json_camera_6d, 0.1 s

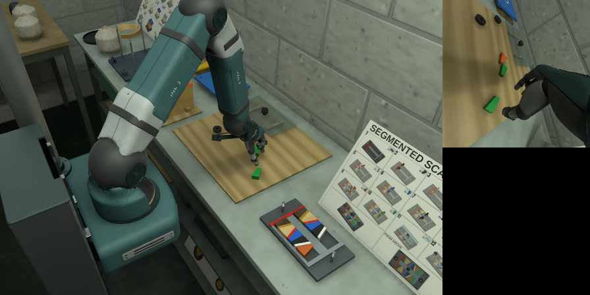R 123 25 1273, 25 79 55, 37 -61 70, 33, tips 15 14 124, 15 80 126, 7 44 74. Base. Camera 939, -2 -76 -65
{"arm": {"position": [0.123, 0.025, 1.273], "rotation": [-0.895, -0.028, 0.446, 0.370, -0.606, 0.704], "gripper": 0.033, "thumb": [0.015, 0.014, 0.124], "index": [0.015, 0.080, 0.126], "middle": [0.007, 0.044, 0.074]}, "base": [0.000, 0.000, 0.000]}

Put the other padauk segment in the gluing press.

{"arm": {"position": [0.112, -0.018, 1.324], "rotation": [-0.922, 0.005, 0.388, 0.299, -0.628, 0.718], "gripper": 0.033, "thumb": [0.015, 0.014, 0.124], "index": [0.015, 0.080, 0.126], "middle": [0.007, 0.044, 0.074]}, "base": [0.000, 0.000, 0.000]}
